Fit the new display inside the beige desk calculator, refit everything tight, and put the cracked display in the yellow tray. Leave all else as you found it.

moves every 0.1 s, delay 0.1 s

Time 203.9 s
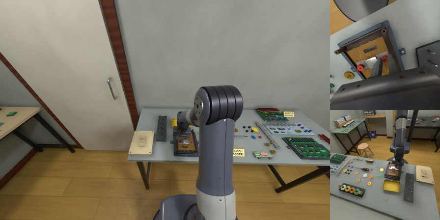C540 R524665362500600501401500513018e530543306

R500500499500500500510
R500500499500500500509
hold
R501499500
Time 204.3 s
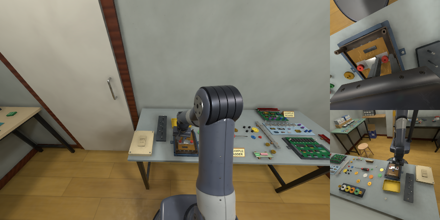C540 R524666362500600500401500513027e530543306

R501499500500513500500
R500499500500536500500
R500499500500552500500
R501500499500557501500
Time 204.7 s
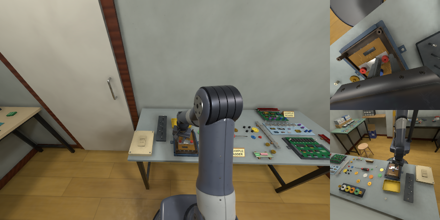C540 R524665362500600500408500538027e530543307

R501500499500557501500
R500499499500557500500
R500499500500558500500
R501499500500558500500
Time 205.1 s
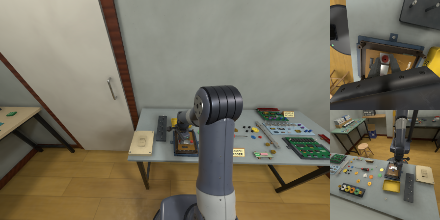C540 R524665362500600500469500595027e530543307

R501500499500558501500
R500500499501557501500
R500499499500557500500
R500499499500558500500
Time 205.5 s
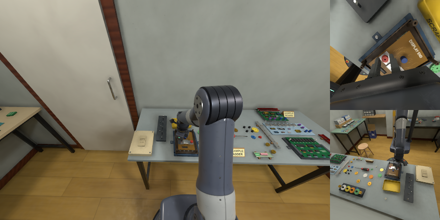C540 R524666362500600500554500584027e530543307

R501500500500558501500
R501500500500557501500
R501499499500558500500
R500499499500558500500
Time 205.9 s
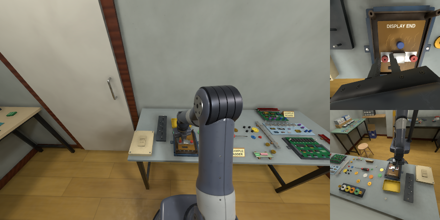C540 R524665362500600500599500513027e530544307

R500499499501558501500
R500500500501557501500
R501500499500557500500
R501500499500558500500
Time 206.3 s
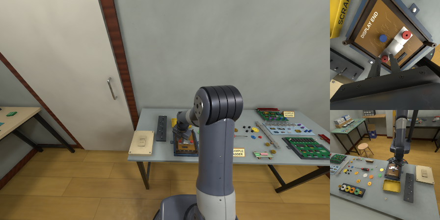C540 R524665362500600501573500432027e530543306

R500499500500558501500
R500499500500557501500
R501499499500558500500
R501500499501558500500
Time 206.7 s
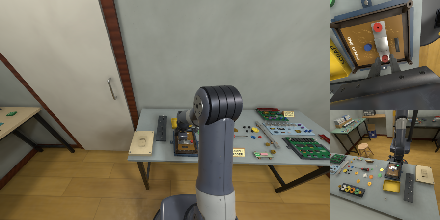C540 R524665362500600500494500400027e530544307

R500500499501558501500
R500499499500557501500
R501499500500544500487
R501499500500521500500
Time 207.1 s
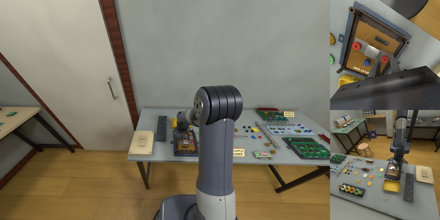C540 R524665362500600500419500441027e530543307

hold
hold
hold
R500499499500499500493
R500499499500487500504
